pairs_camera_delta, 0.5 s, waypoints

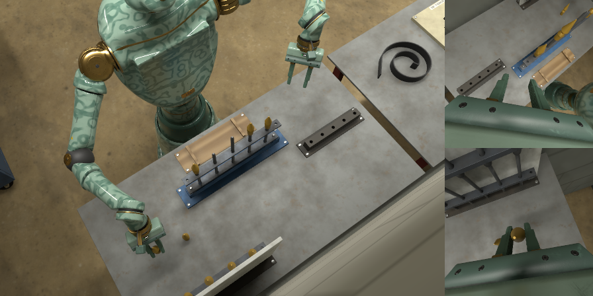R -212 336 1212, 26 73 63, -89 43 -14, 23. L 250 -221 1240, -10 77 63, -96 -25 14, 42. Base. Camera 1394, -4 -37 -93

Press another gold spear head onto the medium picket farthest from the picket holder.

R: position x=+56 y=-109 z=-34 rotation rx=-0.6 ry=-6.1 rz=-16.1 grip=-10 | L: position x=+30 y=-11 z=+32 rotation rx=+0.0 ry=+0.4 rz=-0.2 | base forward=+0 left=+0 turn_left=+0.0
